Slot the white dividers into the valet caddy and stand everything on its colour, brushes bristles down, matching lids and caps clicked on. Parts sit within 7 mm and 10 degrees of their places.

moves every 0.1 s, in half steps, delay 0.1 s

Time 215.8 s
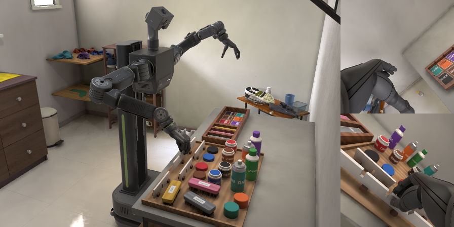C522 R517668559505600498592494461001t513532604i520546605m505546605r492533551l482533546e422602578 L596597734500600500408500539081t513510603i518411604m503410605r489410602l476412586e540580806

R541416563
R560436589
R572458605r500501499l500501499
R576478614
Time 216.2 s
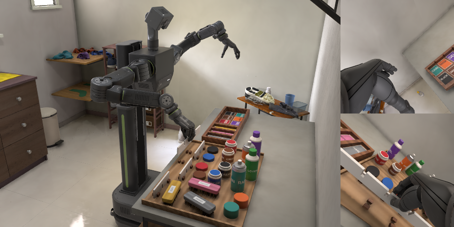C522 R523656569505600498592494461001t513532604i520546605m505546605r492533549l482534544e424601577 L595597734500600500408500539081t513510603i518411604m503410605r489410602l476412586e540580806

R578492618
R579498620500500500500
R580502622r500501499l500501499e647476468 Le500500500
R580502622e655474478
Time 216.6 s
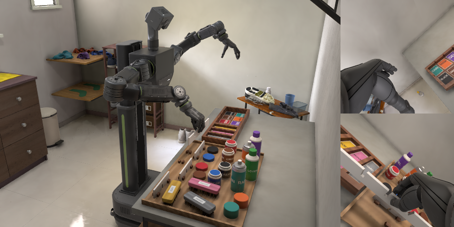C522 R538655590505600497592495461001t513532604i520546605m505546605r492534548l482535543e446598569 L595597734500600500408500539081t513510603i518411604m503410605r489410602l476412586e540580806

R579502620e665474493
R579502620
R577502621i498491496r499501499
R579502620e666490537 L496498502
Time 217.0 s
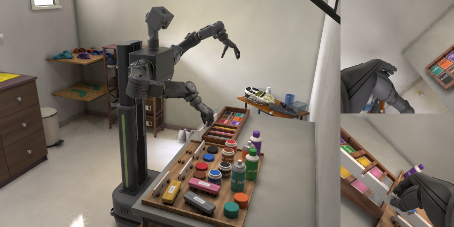C522 R549655607505600497592495461001t513532604i520546605m505546605r492535547l482535543e466595568 L596597734500600500408500539081t513510603i518411604m503410605r489410602l476412586e540580806

R579502620e665476555
R579502620e663452573
R577502621e655436590
R579500620e646438608
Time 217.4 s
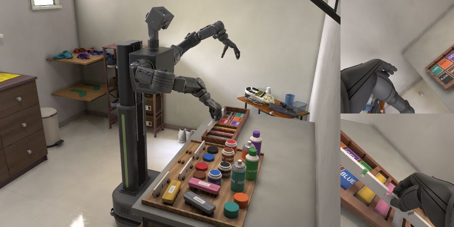C522 R562656626505600497592495460001t513532604i520546605m505546605r491536547l481535542e493592575 L596597734500600500408500539081t513510603i518411604m503410605r489410602l476412586e540580806

R578502618e629450614
R578502618e615460622
R578502618e601472625
R576502619e588492620
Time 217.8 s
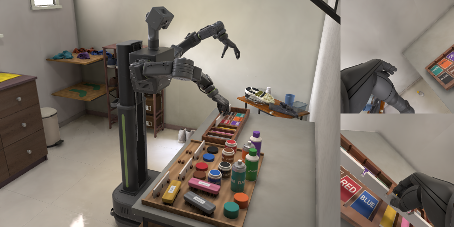C522 R577657647504600497592495460001t513532604i520546605m505546605r491536547l481535542e519581598 L596597735500600500408500539081t513510603i518411604m503410605r489410602l476412586e540580806

R574506615e575510617
R566512602
R551518580
R533516551
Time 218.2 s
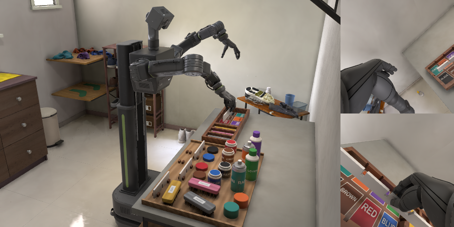C522 R588659664504600497592495460001t513532604i520546605m505546605r491536547l481535542e530583615 L596597735500600500408500539081t513510603i518411604m503410605r489410602l476412586e540580806

hold
R504504509
Rt501517493
hold
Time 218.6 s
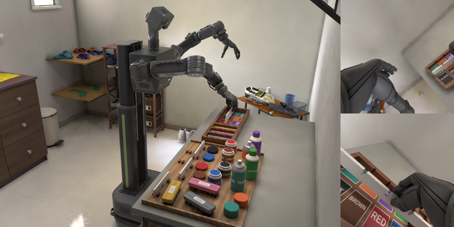C522 R591660668505600497592495461001t512532604i520546605m505546605r491536547l481535542e531585619 L596597734500600500408500539081t513510603i518411604m503410605r489410602l476412586e540580806

hold
hold
hold
R496498495
hold
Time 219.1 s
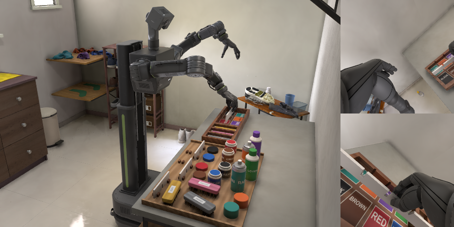C522 R591660668505600497592494461001t512532604i520546605m505546605r491536547l481535542e531585618 L596597735500600500408500539081t513510603i518411604m503410605r489410602l476412586e540580806

R496498495
hold
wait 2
R498502501501498497500
R500506500500496496500
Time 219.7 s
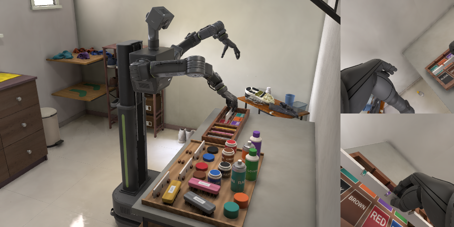C522 R590660667505600497592494461001t512532604i520546605m505546605r491536547l481535542e531585618 L596597735500600500408500539081t513510603i518411604m503410605r489410602l476412586e540580806

R500508500
R499508498500498496500
R497508499
R497510499
